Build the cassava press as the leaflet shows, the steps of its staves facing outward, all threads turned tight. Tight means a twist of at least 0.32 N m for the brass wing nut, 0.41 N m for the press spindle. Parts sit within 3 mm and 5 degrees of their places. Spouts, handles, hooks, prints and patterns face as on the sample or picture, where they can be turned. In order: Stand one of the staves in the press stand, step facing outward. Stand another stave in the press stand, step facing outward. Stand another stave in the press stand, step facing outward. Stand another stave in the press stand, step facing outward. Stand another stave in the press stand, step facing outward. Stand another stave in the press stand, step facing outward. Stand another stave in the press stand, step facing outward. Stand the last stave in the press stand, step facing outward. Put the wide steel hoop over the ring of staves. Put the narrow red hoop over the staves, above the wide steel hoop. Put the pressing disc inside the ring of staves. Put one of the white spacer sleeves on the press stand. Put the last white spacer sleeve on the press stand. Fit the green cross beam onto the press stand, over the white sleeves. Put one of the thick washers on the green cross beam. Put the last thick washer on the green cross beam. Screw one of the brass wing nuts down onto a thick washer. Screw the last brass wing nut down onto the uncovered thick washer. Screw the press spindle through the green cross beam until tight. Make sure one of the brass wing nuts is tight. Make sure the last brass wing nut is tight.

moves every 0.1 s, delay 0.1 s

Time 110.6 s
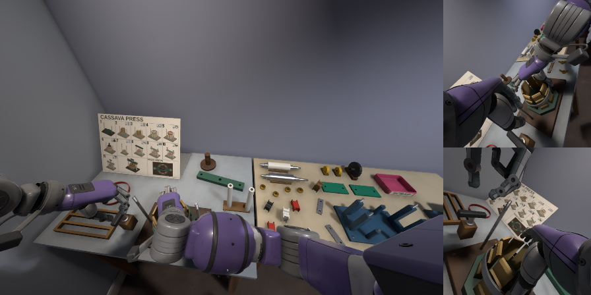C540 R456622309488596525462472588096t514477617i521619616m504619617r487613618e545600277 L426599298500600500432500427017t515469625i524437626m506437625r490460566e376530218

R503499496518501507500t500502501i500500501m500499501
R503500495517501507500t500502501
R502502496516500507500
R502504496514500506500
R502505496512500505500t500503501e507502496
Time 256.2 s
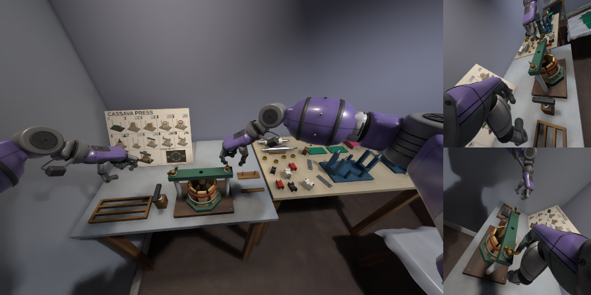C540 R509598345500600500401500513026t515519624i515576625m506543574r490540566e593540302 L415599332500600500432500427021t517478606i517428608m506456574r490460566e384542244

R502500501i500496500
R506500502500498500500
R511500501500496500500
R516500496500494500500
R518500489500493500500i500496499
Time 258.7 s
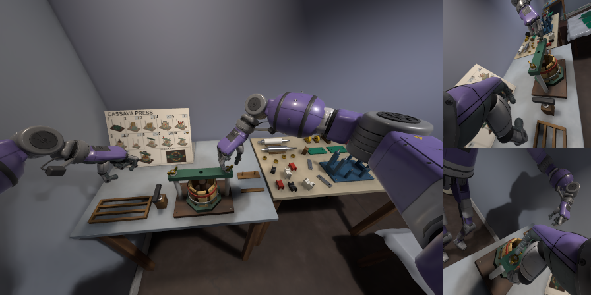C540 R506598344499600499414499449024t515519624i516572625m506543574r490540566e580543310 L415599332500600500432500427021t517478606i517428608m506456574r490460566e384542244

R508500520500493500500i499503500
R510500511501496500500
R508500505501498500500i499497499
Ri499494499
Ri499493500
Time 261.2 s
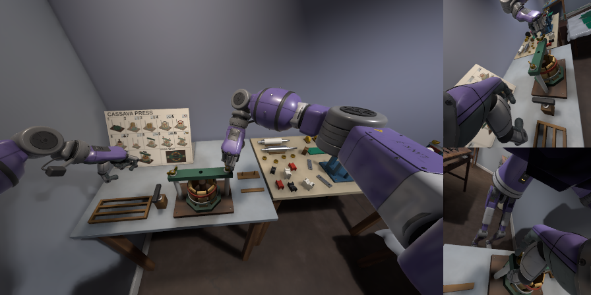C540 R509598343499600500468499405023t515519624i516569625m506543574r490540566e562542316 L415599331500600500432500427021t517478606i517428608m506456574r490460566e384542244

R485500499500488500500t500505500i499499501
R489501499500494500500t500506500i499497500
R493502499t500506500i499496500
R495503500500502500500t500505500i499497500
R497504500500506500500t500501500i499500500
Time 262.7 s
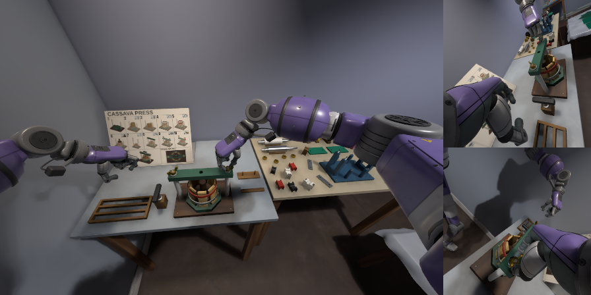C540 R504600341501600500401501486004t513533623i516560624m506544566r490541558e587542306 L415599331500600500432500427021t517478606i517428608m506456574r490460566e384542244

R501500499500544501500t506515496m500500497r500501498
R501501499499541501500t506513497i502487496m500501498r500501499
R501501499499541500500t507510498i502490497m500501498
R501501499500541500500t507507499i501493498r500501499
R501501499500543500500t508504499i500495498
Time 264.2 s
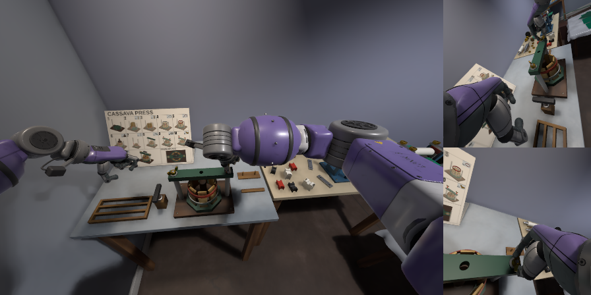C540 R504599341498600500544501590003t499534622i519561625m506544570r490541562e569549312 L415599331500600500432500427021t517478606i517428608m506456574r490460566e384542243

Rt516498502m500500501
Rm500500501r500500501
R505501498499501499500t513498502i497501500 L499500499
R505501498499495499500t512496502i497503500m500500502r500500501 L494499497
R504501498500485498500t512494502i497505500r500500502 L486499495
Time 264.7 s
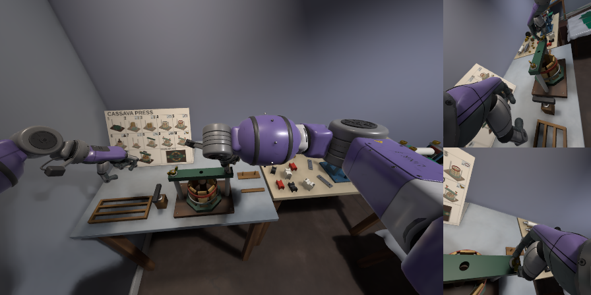C540 R504599341498600500540501592004t501534622i519561625m506544572r490541564e570548312 L414599331500600500432500427021t517478606i517428608m506456574r490460566e384542243

R504501498500473498500t511494502i496506500m500500502 L476499492
R504501499500464499500t513493503i497507501 L469500490
R503501499500459500500t514492503i497507501e536488485 L466500489
R502500500500464500500t512494502i497507501 L470500491
R501500501500473500500t508496500i497505500 L479500495
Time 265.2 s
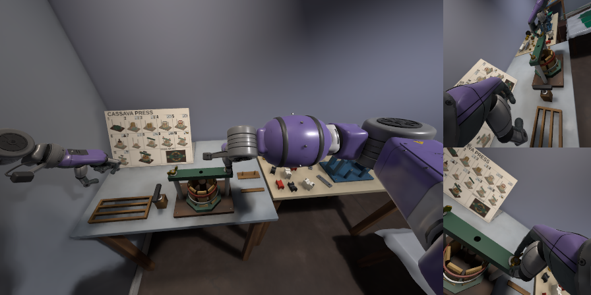C540 R504600341500600500478500598016t518525625i515568626m506544574r490541566e585544307 L399599327500600500432500427021t517478606i517428608m506456574r490460566e382542238

R500497501500484500500t501499500i499501500 L488501497
R500491501500493500500t496502500i501498500
R498484499t495502500 L499500499
R494480497 L500500500
R484482492500497500500t498499500i500501500
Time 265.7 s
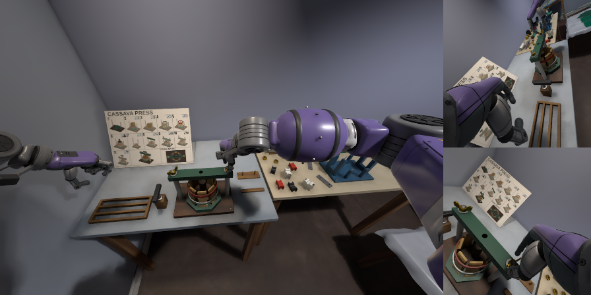C540 R504595341500600500464500593015t516526625i515568626m507544574r490541566e588542305 L396599326500600500432500427021t517478606i517428608m506456574r490460566e382542237

R470488486500491500500e481495512
R458496481500484500500e473498515
R449498477500476500500e468500515
R442499477500471500500e463501515
R439500483500470500500e458499515
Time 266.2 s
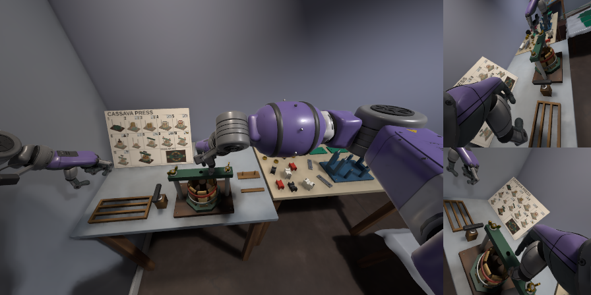C540 R484591332500600500439500579016t515525625i515569626m507544574r490541566e577540312 L396599326500600500432500427021t517478606i517428608m506456574r490460566e382543238

R439501490500470500500
R438500497500470501500
R440502503500471501500
R444509508500472501500
R452520509500473501500
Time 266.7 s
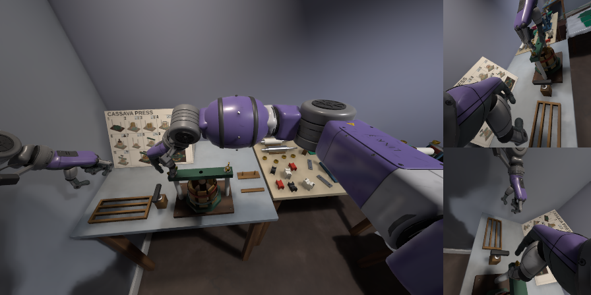C540 R448592329501600500405501530017t515525625i515569626m507544574r490541566e546541318 L396599326500600500432500427021t517478606i517428608m506456574r490460566e382542237

R463534508500474501500
R474544506500476501500
R486547504500482501500
R493542502500488501500
R498528501501494501500
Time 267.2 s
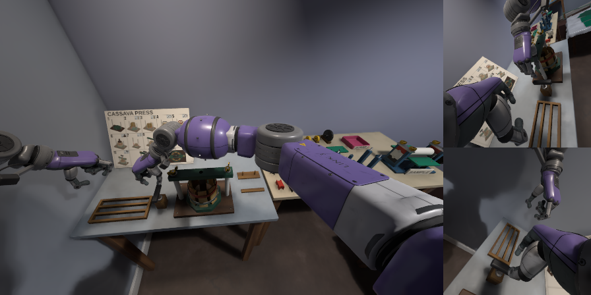C540 R436611331500600499400500494017t515525625i515569626m507544574r490541566e530552313 L396599326500600500432500427021t517478606i517428608m506456574r490460566e382542237

R500515500e497505497
R501507500
hold
hold
hold
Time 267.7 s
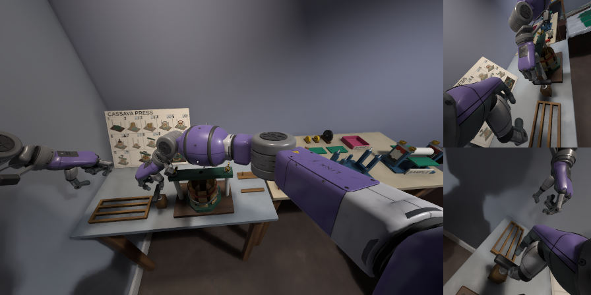C540 R435617331499600500400499491017t515525625i515569626m507544574r490541566e528556312 L396599326500600500432500427021t517478606i517428608m506456574r490460566e382542238

hold
R500504501
R500509501
R500514500
R500515499
R500514499
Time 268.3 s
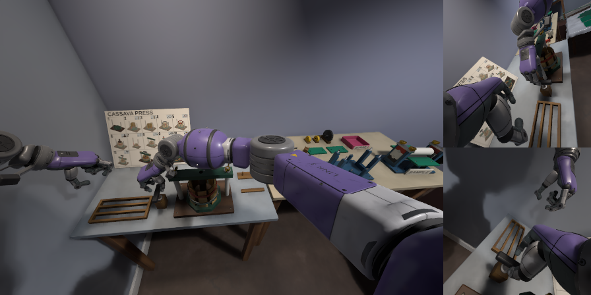C540 R436623331499600500400499491017t515525625i515569626m507544574r490541566e527559310 L396599326500600500432500427021t517478606i517428608m506456574r490460566e382542238

R500509500
R500505500
R500502500
hold
R500501500500500500500t500505500i500496500
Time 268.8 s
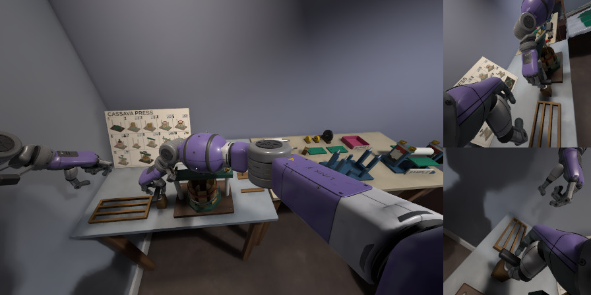C540 R435625331500600500400500491017t515525625i515569626m507544574r490541566e526560310 L396599326500600500432500427021t517478606i517428608m506456574r490460566e382542238

Rt500507500i500494500
Rt500507500i500494500
Rt500506500i500493500
Rt500506500i501493500
Rt500504498i501495498
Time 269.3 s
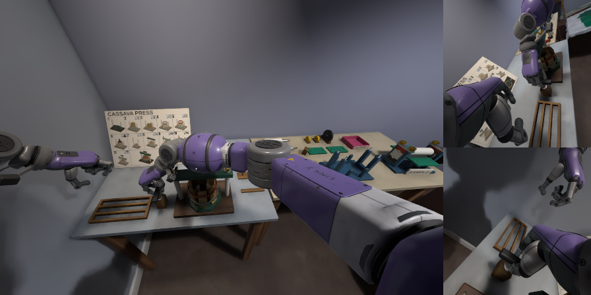C540 R435625331500600500400500491006t515532625i515562627m507544574r490541566e526560310 L396599326500600500432500427021t517478606i517428608m506456574r490460566e382542238

Rt500508497i501492497m500500498r500500498
Rt501513495i502488495m500500497r500500497
Rm500500497
Rm500500497r500500497
Rm500500497r500500497
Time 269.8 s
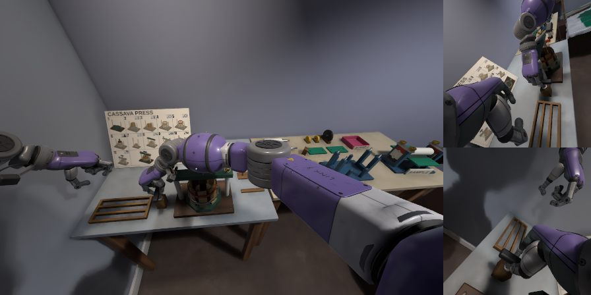C540 R435625331500600500400500491005t515533624i516562625m507544571r490541563e526560309 L396599326500600500432500427021t517478606i517428608m506456574r490460566e382542238

Rm500500497
Rm500500497r500500497
R500499500
R500493500m500500497r500501497
R500484500
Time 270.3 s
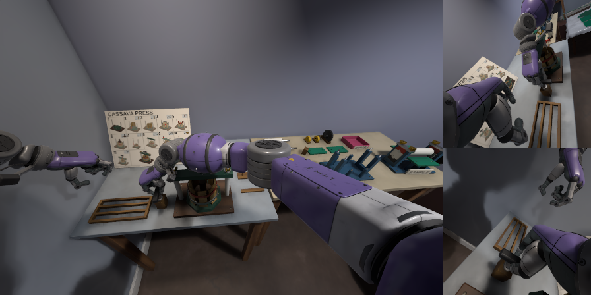C540 R435624331500600500400500491005t515533624i516562625m507544567r490541558e526560310 L396599326500600500432500427021t517478606i517428608m506456574r490460566e382542238

R500471501m500500497r500501498
R501461500e508478510
R508459494e516476512
R517465487t502511497m500501499r500501499e526480511
R529467479e538482510
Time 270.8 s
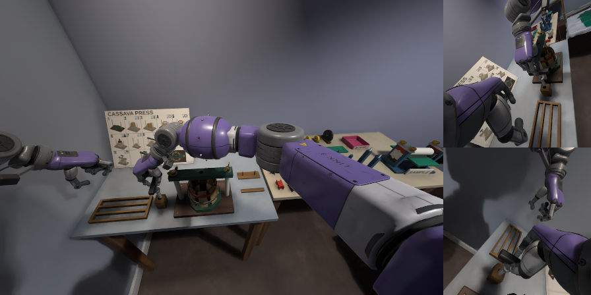C540 R439606329500600500400500491005t515533624i516562625m507544564r490542556e534550315 L396599326500600500432500427021t517478606i517428608m506456574r490460566e382542238

R539468473e547482508
R545469474e550483504
R546470481e548483500
R545469498
R542470515
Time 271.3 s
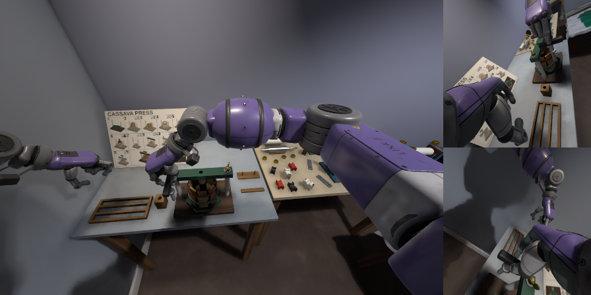C540 R462589319499600501400499491006t516533624i516562625m507545563r490543556e559541317 L396599326500600500432500427021t517478606i517428608m506456574r490460566e382542238

R538470531
R532474539
R527480539499500499500
R521488531
R513498521
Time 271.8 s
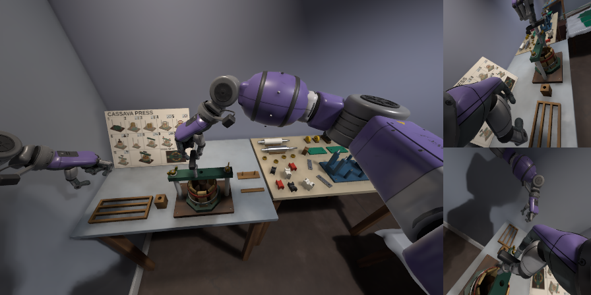C540 R477578335500600499400500491006t516533624i516561625m507545563r490543556e569537315 L396599326500600500432500427021t517478606i517428608m506456574r490460566e382542238

R506507510
R502507503
hold
R500500500
hold
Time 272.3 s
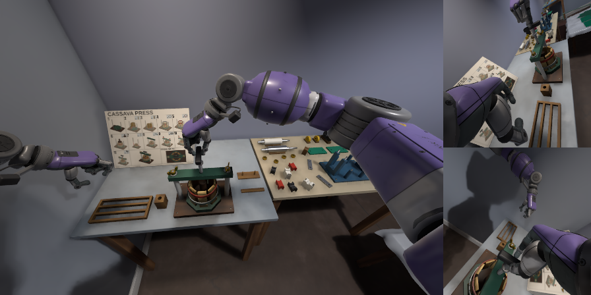C540 R480579339500600500400500491006t516533624i516562625m507545563r490543556e570538314 L396599326500600500432500427021t517478606i517428608m506456574r490460566e382542238

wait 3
R499500500
R498501501
R498503501e499498501
R499505500
R500505500
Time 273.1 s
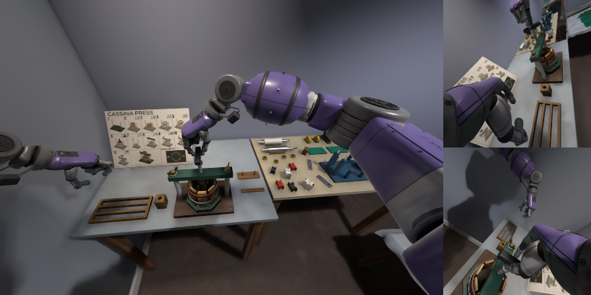C540 R479580339500600499400500491006t516533624i516562625m507545563r490543556e570537314 L396599326500600500432500427021t517478606i517428608m506456574r490460566e382542237

R500504500
R500503500
hold
hold
hold
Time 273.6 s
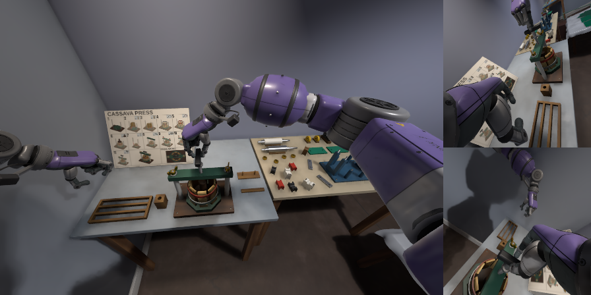C540 R479582339500600500400500491006t516533624i516562625m507545563r490543556e570538314 L396599326500600500432500427021t517478606i517428608m506456574r490460566e382542237

hold
hold
hold
hold
hold
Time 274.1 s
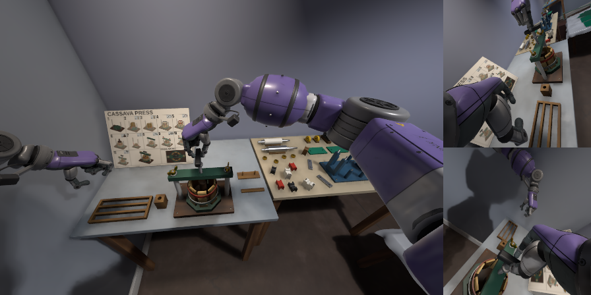C540 R479582339500600500400500491006t516533624i516562625m507545563r490543556e570538314 L396599326500600500432500427021t517478606i517428608m506456574r490460566e382542237

hold
hold
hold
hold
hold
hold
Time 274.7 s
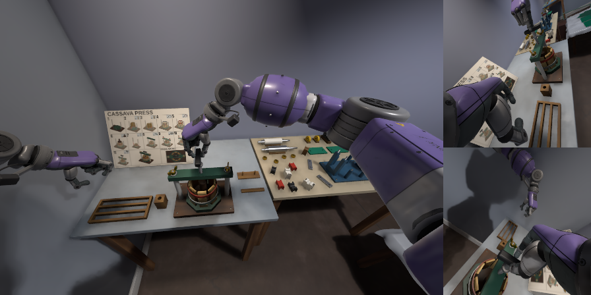C540 R479582339500600500400500491006t516533624i516562625m507545563r490543556e570538314 L396599326500600500432500427021t517478606i517428608m506456574r490460566e382542237

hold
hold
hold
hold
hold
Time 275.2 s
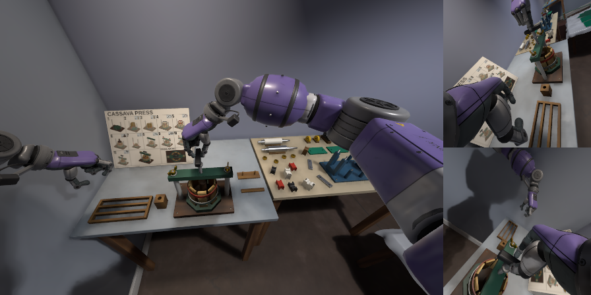C540 R479582339500600500400500491006t516533624i516562625m507545563r490543556e570538314 L396599326500600500432500427021t517478606i517428608m506456574r490460566e382542237

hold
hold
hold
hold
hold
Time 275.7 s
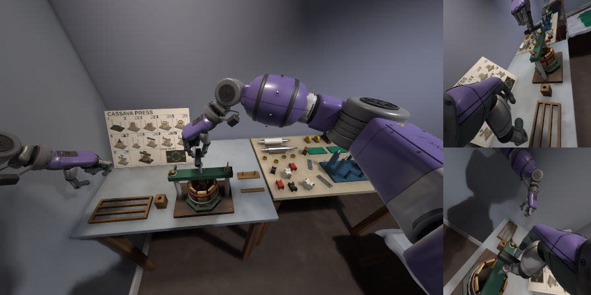C540 R479582339500600500400500491006t516533624i516562625m507545563r490543556e570538314 L396599326500600500432500427021t517478606i517428608m506456574r490460566e382542237

R500503500
R500507500
R500512500
R500514500
R500513500
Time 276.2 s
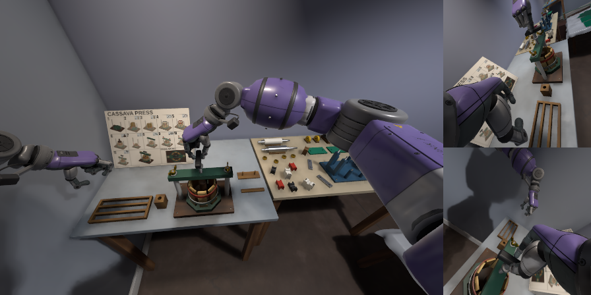C540 R479586339500600500400500491006t516533624i516562625m507545563r490543556e570540314 L396599326500600500432500427021t517478606i517428608m506456574r490460566e382542237

R500508500500501500500
R500504500500506500500
R499503500500513500500t500513496i501491497
R499503501500524500500
R500503501500534500500
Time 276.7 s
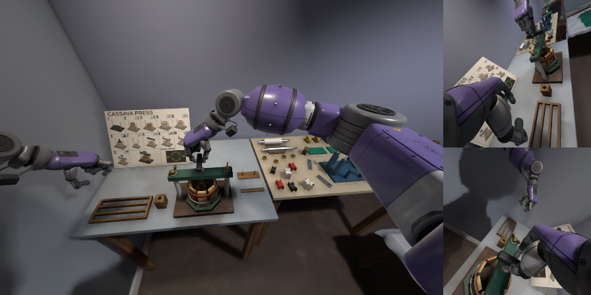C540 R479588339500600500400500500007t515531625i516560625m507545563r490543556e571541314 L396599326500600500432500427021t517478606i517428608m506456574r490460566e381542238

R500502501500538500500e508492498
R500502502500538500500t504510498i501494499
R500502502500530501500t502503500i500498500
R501502502501519501500t501499500i500501500
R503502503500509500500t501499500
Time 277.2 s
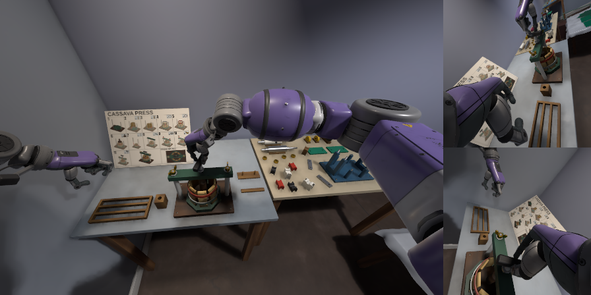C540 R479588340499600499420500560008t512530625i517560625m507545563r490543556e574538313 L396599326500600500432500427021t517478606i517428608m506456574r490460566e382542238

R507502504t502499500i500502500
R513502507500500500500t501498500i500502500
R519501507501499500500t500494500i499505500m500500502r500499502
R523501501500498499500t501490499i499511499m500499505r500499505
R522501491t501486500i498517499m500500506r500497506
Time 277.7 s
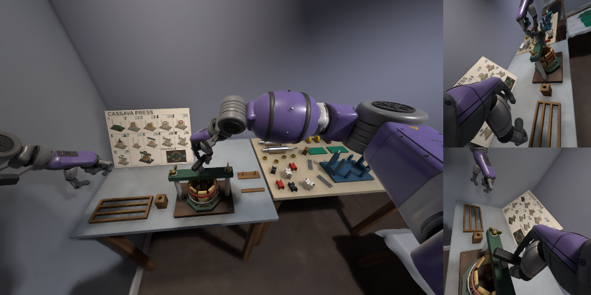C540 R484589342499600500422500563015t513527625i516568626m507545564r490543556e578539312 L396599326500600500432500427021t517478606i517428608m506456574r490460566e382542237

R518501484500498500500t501484500i499520498m499500506r500498506e519496490
R512501479t501488500i499515498m499500505r500499505
R504501477500498500500i500507499m500499504r500500504
R496501476i502497501m500499503
R488500478499497500500i504490503
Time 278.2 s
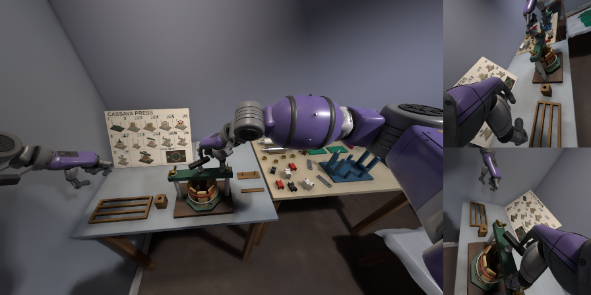C540 R491590334499600500421499561052t515508624i511605621m506544573r490540565e585538307 L396599326500600500432500427021t517478606i517428608m506456574r490460566e382542237

R483500481499496500500i506482504
R481501487499495500500i507477505
R482501495i507474505
R486501506500497500500i504479502
R491501514500497500500i501485501
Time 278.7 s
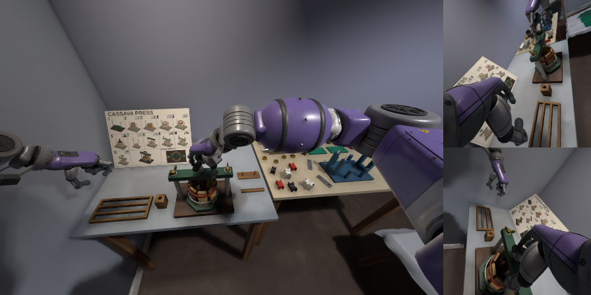C540 R483590330500600500419500558044t515507624i517588625m506543574r490540566e578540311 L396599326500600500432500427021t517478606i517428608m506456574r490460566e382542238

R497500518500497500500
R504500519500498500500i499500500
R511500517501498500500i498508500
R515500515501498500500i498509500e511495496
R515500510500498500500i498507500
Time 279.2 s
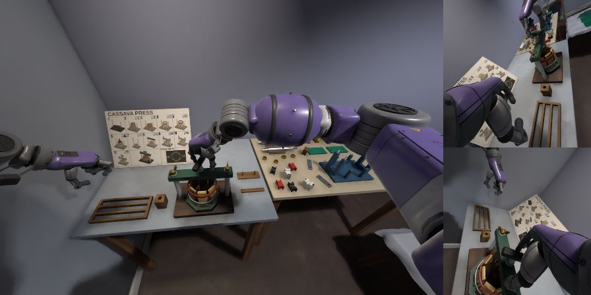C540 R484590339500600500416500554041t515507624i516582626m506543574r490540566e579539311 L396599326500600500432500427021t517478606i517428608m506456574r490460566e382543238

R512500504
R507500501
hold
Ri499497500
Ri499496500
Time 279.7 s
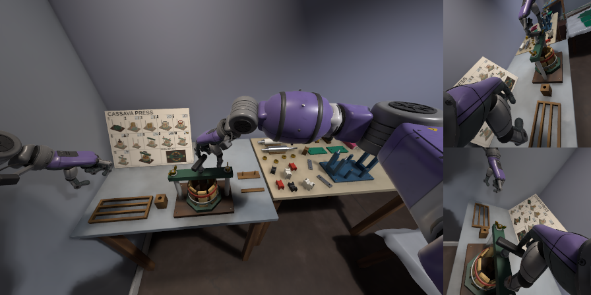C540 R488590340500600500415500553045t515507624i515590625m506543574r490540566e582538310 L396599326500600500432500427021t517478606i517428608m506456574r490460566e382542237

Ri499495500
hold
Ri499495500
Ri499494500
hold
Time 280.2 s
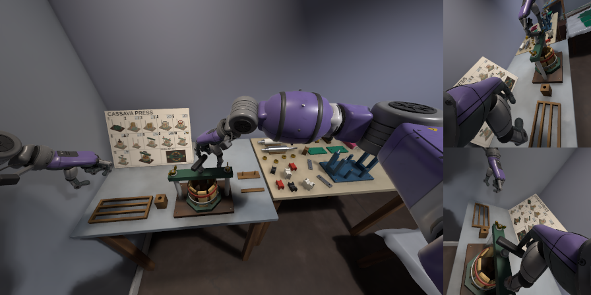C540 R488590340500600500415500553044t515507624i515588625m506543574r490540566e582538310 L396599326500600500432500427021t517478606i517428608m506456574r490460566e382542237

hold
Ri500495500
hold
R506501499500500500500i500495500
R512501497500499500500
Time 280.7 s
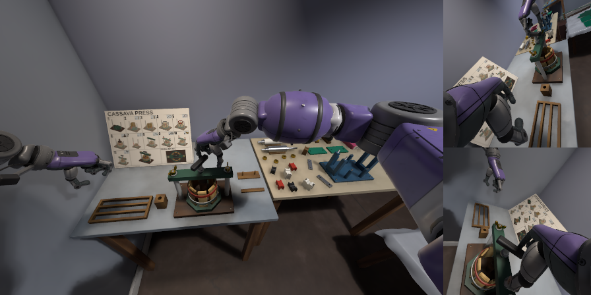C540 R489590340500600500415500553044t515507624i515587625m506543574r490540566e583538309 L396599326500600500432500427021t517478606i517428608m506456574r490460566e382542237

R516501490500497500500
R516501481500496500500
R508501475500496500500i501494500
R496501473500496500500
R484501479499495499500
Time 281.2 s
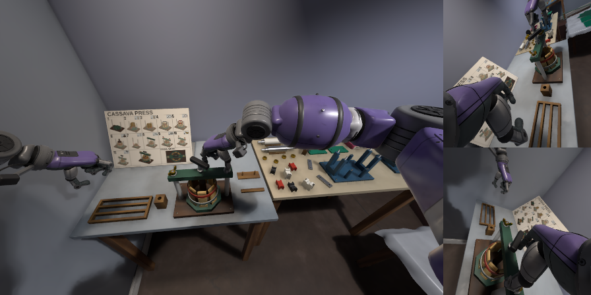C540 R494590333499600501412499548043t515507624i513586625m506543574r490540566e588538305 L396599326500600500432500427021t517478606i517428608m506456574r490460566e381542237

R474502489499495499500
R472502503499495500500i503501501
R477502516500495500500i502505501e478498512
R489501525500495500500i501509501
R502501529500495500500i500511500
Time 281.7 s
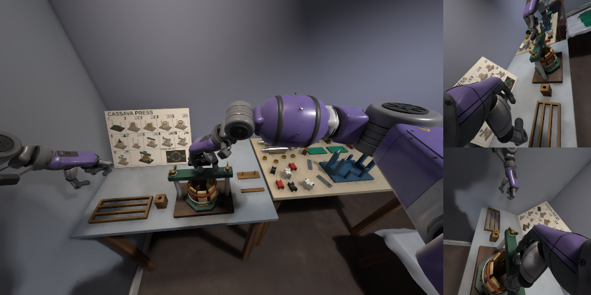C540 R483591334500600500409500540039t515507624i517578626m506543574r490540566e580538310 L396599326500600500432500427021t517478606i517428608m506456574r490460566e382542238

R515500525500496500500i499511499
R526501517501497500500i499509499
R528501503501496500500i498503499
R525501489500496500500i498498500
R514501478500496500500i498493501
